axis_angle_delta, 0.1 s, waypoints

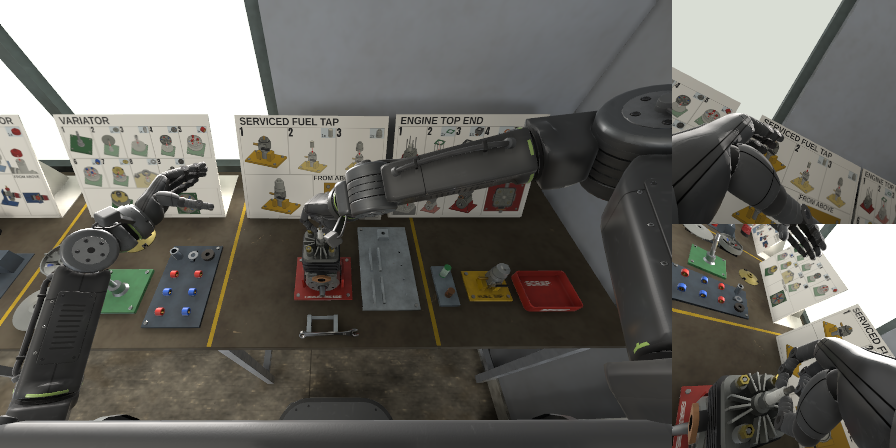R 455 33 214, 0 0 -100, 64 76 0, 0, tips 9 31 90, 20 47 92, 5 37 60, -8 34 54, -18 33 48. L 504 256 298, 38 -90 -22, -92 -35 -17, 81, tips 13 10 103, 18 -89 104, 3 -89 105, -11 -90 102, -24 -88 86. Base. Head 0 53. Camera 127 2 673, 60 0 -80, 0 -100 0

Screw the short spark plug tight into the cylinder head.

right position: 0.0 -0.1 -0.1; rotation: -0.97 0.12 -0.19 0.4; gripper: 0.1; thumb: 0.7 0.7 -0.4; index: -0.1 -0.7 -0.4; middle: 0.0 0.0 -0.1; ring: 0.0 0.0 0.0; little: 0.0 0.0 -0.1
left position: 0.0 -0.1 0.0; rotation: 0.79 -0.61 0.03 0.1
base: 0.0 0.0 0.0
head: -0.2 0.0
